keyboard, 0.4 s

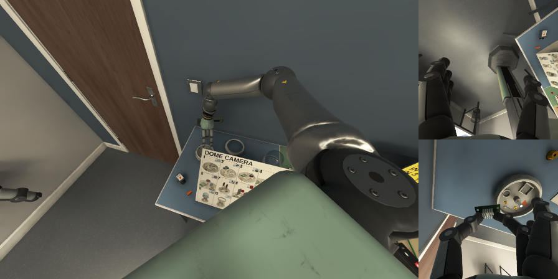R -29 662 566, -15 99 -3, 23 1 -97, 16, tips 0 -18 144, 23 80 144, 0 16 146, -23 80 144. L -425 290 47, 0 100 0, 86 0 52, 126, tips 0 76 145, 23 -74 147, 0 -74 147, -23 -74 147. Base. Camera 757, 0 78 62, 100 0 0

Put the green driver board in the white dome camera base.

R> a20 f16 s59 i1 e31 x15
